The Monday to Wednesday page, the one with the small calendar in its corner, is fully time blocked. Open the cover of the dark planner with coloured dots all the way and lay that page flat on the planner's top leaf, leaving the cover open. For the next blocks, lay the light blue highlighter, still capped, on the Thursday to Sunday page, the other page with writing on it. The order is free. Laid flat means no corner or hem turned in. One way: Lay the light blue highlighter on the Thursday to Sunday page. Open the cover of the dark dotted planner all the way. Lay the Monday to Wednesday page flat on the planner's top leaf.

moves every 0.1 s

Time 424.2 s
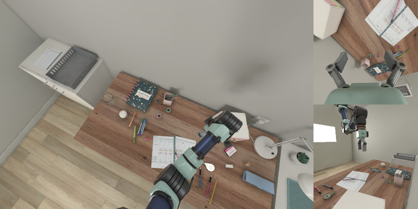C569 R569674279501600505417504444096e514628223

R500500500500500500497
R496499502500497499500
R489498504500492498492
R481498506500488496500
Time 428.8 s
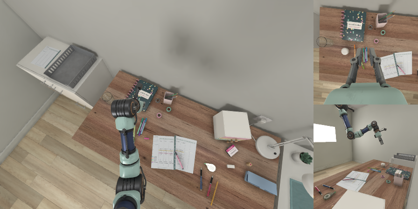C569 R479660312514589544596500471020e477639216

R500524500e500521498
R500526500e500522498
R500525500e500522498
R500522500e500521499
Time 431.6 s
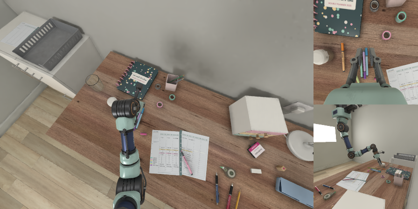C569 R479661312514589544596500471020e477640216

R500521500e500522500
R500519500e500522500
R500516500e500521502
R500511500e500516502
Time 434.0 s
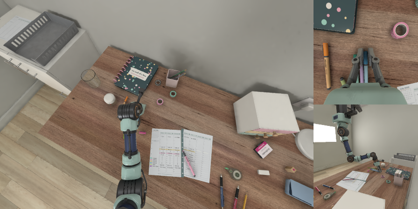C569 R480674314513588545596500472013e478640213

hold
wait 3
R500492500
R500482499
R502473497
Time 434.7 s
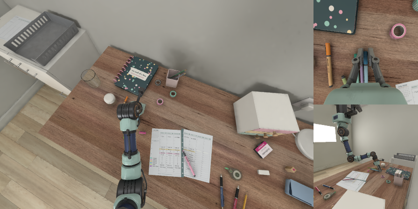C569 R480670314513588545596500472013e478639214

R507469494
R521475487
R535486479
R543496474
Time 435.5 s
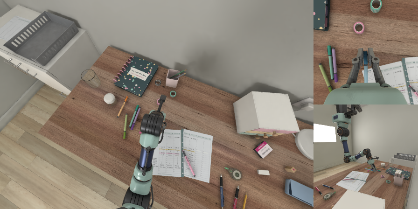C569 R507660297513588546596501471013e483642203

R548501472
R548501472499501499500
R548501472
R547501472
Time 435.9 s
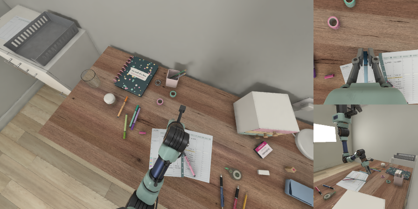C569 R528660285513588546596500471013e485642199

R547500472
R549500472
R548501473
R547501473
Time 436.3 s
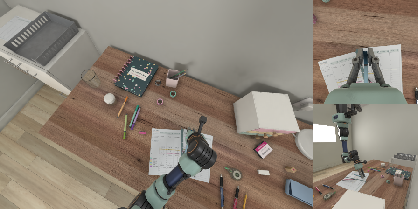C569 R548661273513588546596500471013e490642199

R545502473
R538510477
R528518484
R515525492
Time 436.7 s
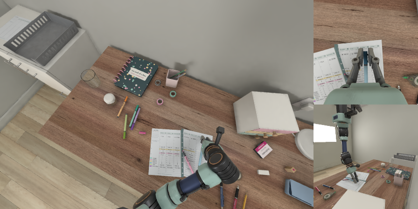C569 R564664264513588545596500471013e495641200

R505527497
R500522500
R499514500500501500500
hold
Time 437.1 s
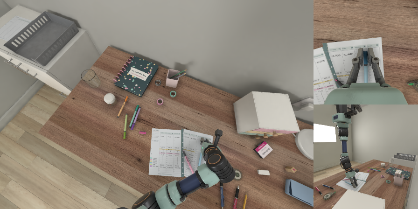C569 R565673263514588545595500470013e494641198

R499502500
hold
hold
R500500500500500500511
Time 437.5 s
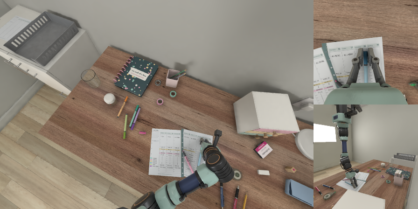C569 R565674263514588545595500470014e494641198

hold
hold
hold
R500498500
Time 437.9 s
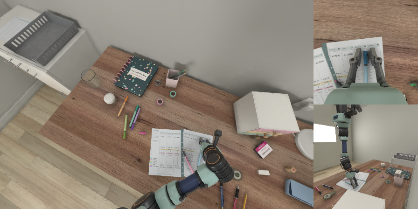C569 R565674263514588545595500470024e494641198

R500493500
R501486501
R503480504501500502500
R506478508502501504500
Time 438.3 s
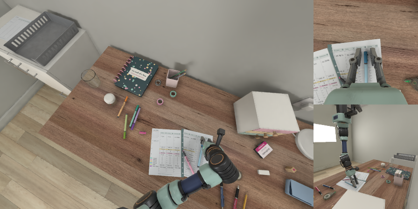C569 R566667264513588546595502470024e496641199

R511482514504502509500
R514489519506503513497
R517493521507503515500
R517494522507503516500
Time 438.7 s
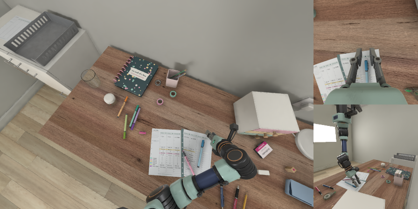C569 R572663272498585553592522467021e507637205

R517494523507504516500
R518494523507504516500
R517495522507504515500
R518494522507504515500
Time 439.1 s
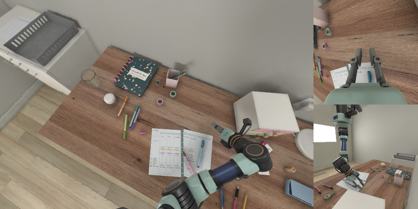C569 R578661281484578560583544465021e521630211

R518494522507503515500
R518494522507503515500
R514495518506504512500
R510496514505503509500
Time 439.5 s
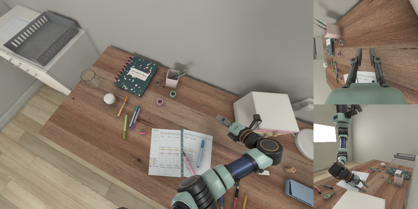C569 R585658291471566569569565467021e533620216

R505498507
R503499503501501501500
hold
hold
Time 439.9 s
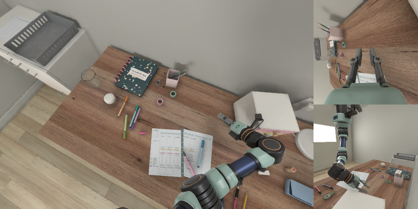C569 R587658292470564570567567467021e536617217

hold
B500505500
B500513500
B500523500
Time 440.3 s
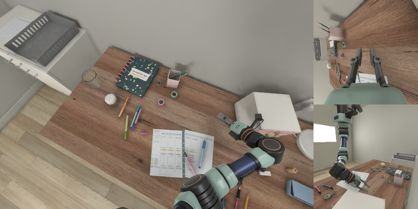C569 R587658292470564570567567467021e536617217

B499533499
B499542499
B499548499
B500555500
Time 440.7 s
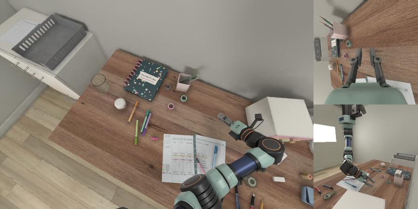C569 R587658292470565570567567467021e538617216

B500562500
B499565499
B499569499
B499571499
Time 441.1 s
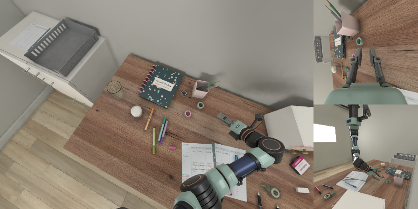C569 R587658292470564570567567467021e539617216

B499571499
B499571499
B499567499
B499565499
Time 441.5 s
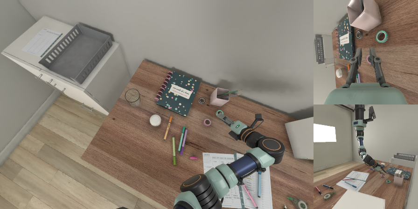C569 R586658292470564570567567467021e539617216

R499500500 B499559499
B499553499
B499545500
B499538500
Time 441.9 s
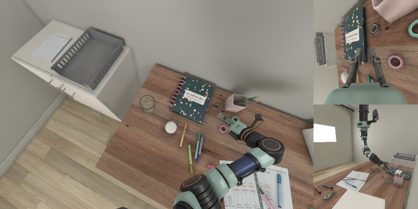C569 R586658292470564570567567467021e535617217

B499530500
B500521499
B500511500
hold
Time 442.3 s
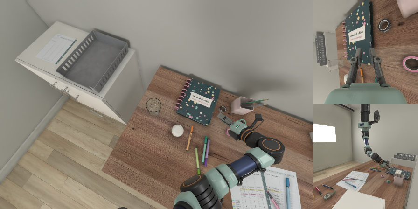C569 R586658292470564570567567467021e536617217

hold
hold
hold
hold
R498506501
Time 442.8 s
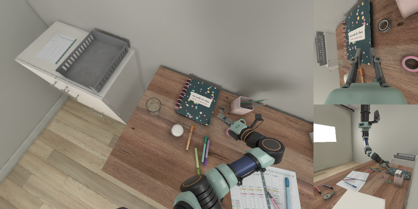C569 R587658292470564570567567467021e535617217

R496512502
R494519503
R493524503500499500500
R492522503
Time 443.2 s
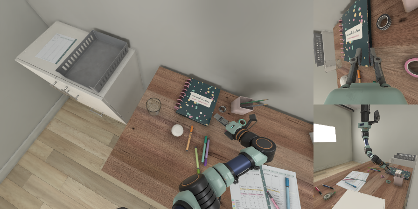C569 R584665293469564570567567468021e534618218

R492517504
R492510504
R493505504
R493502503
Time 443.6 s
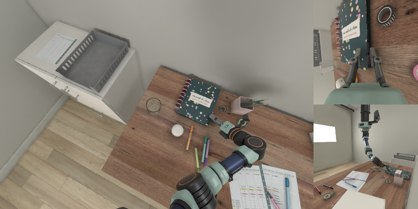C569 R581670295469564570567567468021e532619218

R494501503
R496500502
hold
hold
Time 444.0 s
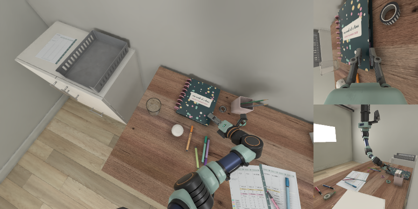C569 R579670296469565570567567468021e531621218

hold
R500492499
R499483500
R497473501
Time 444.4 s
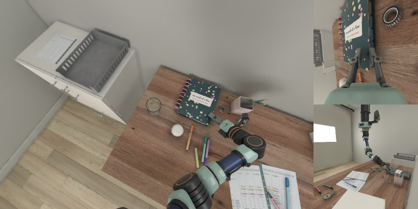C569 R579665295470565570567567468022e530621218

R494464503500500499500
R487457506498500497500
R480454510497500494500
R473455514496499491500
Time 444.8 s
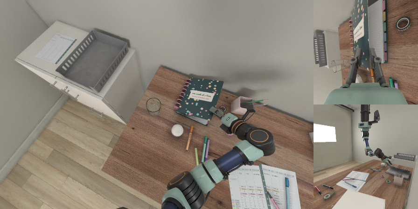C569 R573647298475569568572560465022e526624218

R468459516495499490500
R464464518494499488500
R461468519493500486500
R461474519493500485500
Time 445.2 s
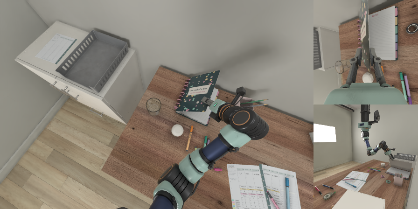C569 R558632305489579561582542460021e518626224

R461478520492499484500
R462483520492499484500
R464488519492500484500
R464492517492500484500
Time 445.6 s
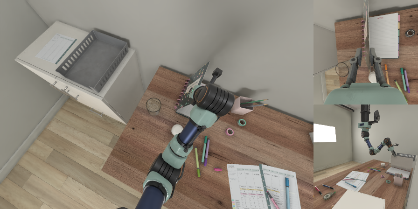C569 R544626312507585552588519457021e508626233

R464495517492500484500
R465498518492499483500
R466502517492500483500
R466505516492500483500
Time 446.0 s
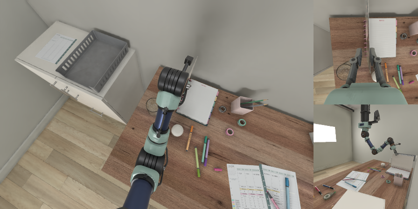C569 R527626320531586541589488457021e495625240

R465509517491500483500
R464513518491500483500
R462517519492500483500
R461523518493500484500
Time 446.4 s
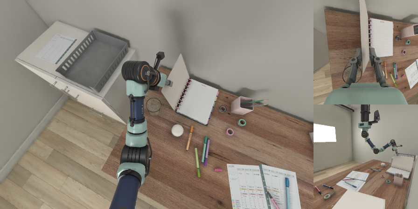C569 R511632328552580530583461460021e482624244

R462529518493500485503
R466534517494500488500
R468539516495499490506
R473544513497499493500
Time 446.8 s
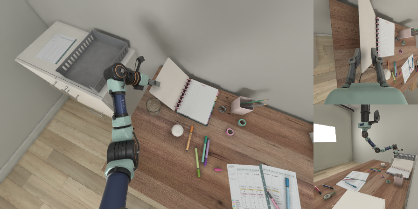C569 R497647335566572524574443465028e471621247

R478547510499500496500
R486540507500500499500
R492534504
R495529503
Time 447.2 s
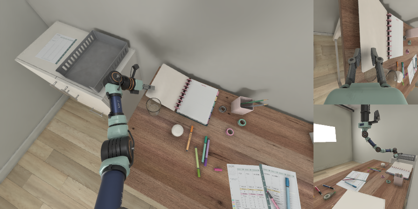C569 R491663338568570523573441465028e467619249

R497525502
R496520503
R494513503
R492506504
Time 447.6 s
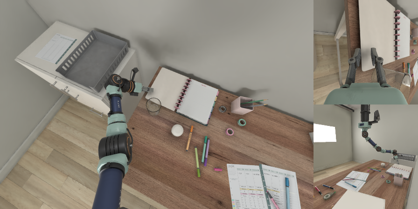C569 R489670339568570523573441465028e466616252

R492502504
hold
hold
R500501499
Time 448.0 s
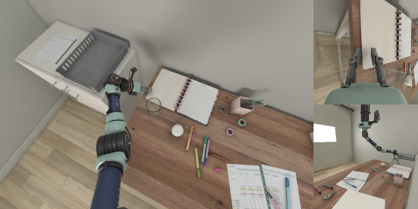C569 R487671340567570523573442465028e465614253

hold
R500499500
R500491500
R499482500
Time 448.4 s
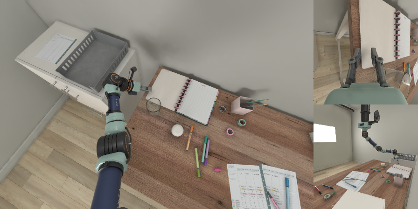C569 R487669340567570523573442465028e465615253

R498467501
R499455501
R504450498500501500500
R513453492500502500500
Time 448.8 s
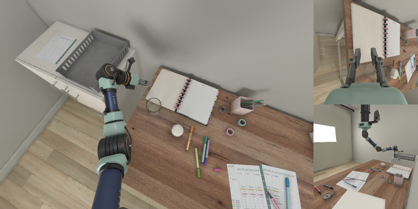C569 R487650339567571524574443464028e465616251

R527468484502507502500
R540482477505512504500
R547494472506514505500
R548500470506513504500
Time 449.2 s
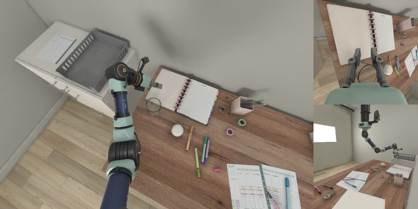C569 R504643329565574519571450450028e472622247

R548503471505513504500
R549503471505513504500
R548503471505513505500
R546504470505512505500
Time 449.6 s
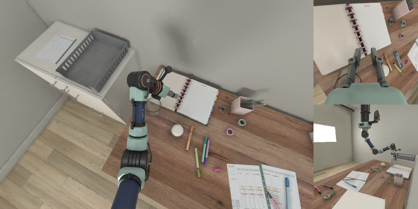C569 R524644317562577513564460434028e482627240

R545504469505512504500
R544503468505512504500
R542504466506512504500
R541505463506512505500
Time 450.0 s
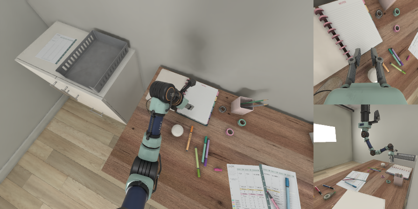C569 R543646303558581509553471421028e490631232

R539505461505511504500
R537504461504509503500
R536505458503507502500
R534506458503506501500
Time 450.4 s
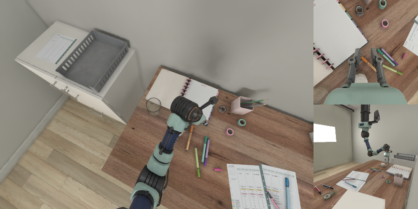C569 R559648286555583508545478413028e495635222

R532506456503505501500
R530506454502505501500
R528506454502505501500
R526507453503505501500
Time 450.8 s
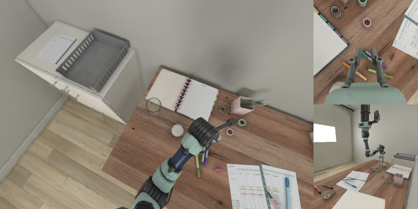C569 R571651267554584507539483409028e497638212

R526507452503505501500
R526506451503506501500
R526506453503505501500
R525507453502505501500
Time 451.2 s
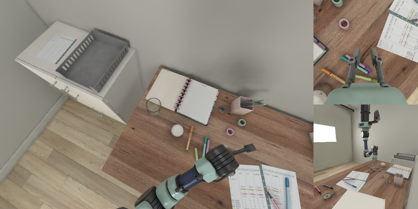C569 R583654246552585508532489406028e497640203

R525507452502505501500
R526506452503505501500
R526506452503505501500
R526506452502506502500
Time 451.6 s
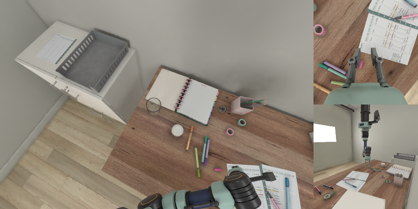C569 R592656228551585508527493404028e499640197

R526506452502505502500
R527506452503505501500
R526507452503505501500
R523506457502505501500
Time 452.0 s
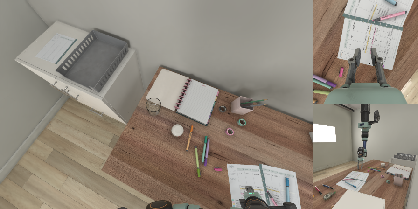C569 R605659205549587509519499402028e505639193

R519504466501504501500
R512502479501503500500
R506501490
hold
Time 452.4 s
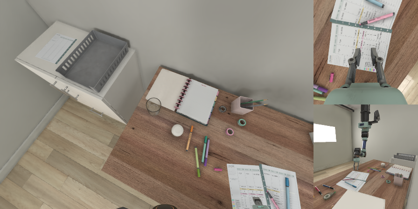C569 R609660197549587508516501401028e509638190

R500500500
R500500500
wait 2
R500506500
R500513500
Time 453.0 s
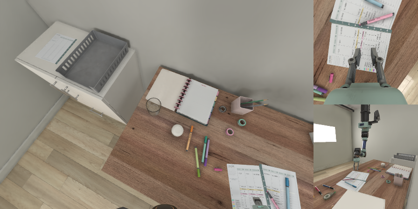C569 R609661197549587508515500401028e509638190

R499521500
R499526500
R499523500
R499517500500499500500
